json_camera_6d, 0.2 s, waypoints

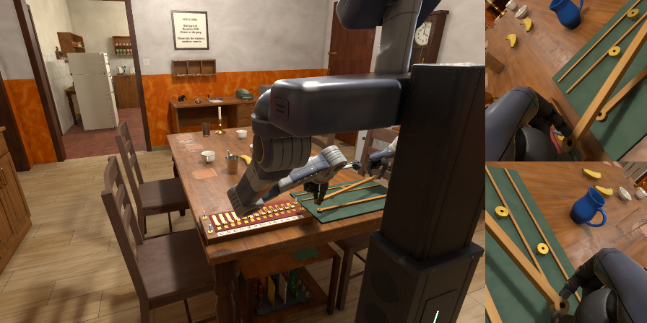R 597 62 1237, 1 93 36, -78 -22 59, 7, tips 15 31 124, 16 61 125, 7 45 63, -10 42 56, -22 42 51. L 284 145 1040, 2 93 36, 15 35 -92, 6, tips 15 -32 124, 16 -62 125, 7 -45 63, -10 -42 56, -22 -42 50. Base. Camera 1375, -1 -93 -36
{"right": {"position": [0.597, 0.062, 1.237], "rotation": [-0.625, 0.290, -0.724, -0.780, -0.220, 0.585], "gripper": 0.007, "thumb": [0.015, 0.031, 0.124], "index": [0.016, 0.061, 0.125], "middle": [0.007, 0.045, 0.063], "ring": [-0.010, 0.042, 0.056], "little": [-0.022, 0.042, 0.051]}, "left": {"position": [0.284, 0.145, 1.040], "rotation": [0.989, -0.067, 0.132, 0.147, 0.354, -0.924], "gripper": 0.006, "thumb": [0.015, -0.032, 0.124], "index": [0.016, -0.062, 0.125], "middle": [0.007, -0.045, 0.063], "ring": [-0.010, -0.042, 0.056], "little": [-0.022, -0.042, 0.050]}, "base": [0.000, 0.000, 0.000]}

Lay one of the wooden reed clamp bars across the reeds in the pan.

{"right": {"position": [0.596, 0.061, 1.236], "rotation": [-0.628, 0.293, -0.721, -0.778, -0.221, 0.587], "gripper": 0.000, "thumb": [0.017, 0.048, 0.119], "index": [0.019, 0.044, 0.119], "middle": [0.007, 0.044, 0.062], "ring": [-0.010, 0.043, 0.056], "little": [-0.021, 0.040, 0.052]}, "left": {"position": [0.282, 0.145, 1.040], "rotation": [0.990, -0.063, 0.124, 0.139, 0.357, -0.924], "gripper": 0.000, "thumb": [0.016, -0.048, 0.119], "index": [0.017, -0.047, 0.120], "middle": [0.007, -0.045, 0.063], "ring": [-0.011, -0.042, 0.056], "little": [-0.021, -0.042, 0.050]}, "base": [-0.001, -0.001, 0.005]}
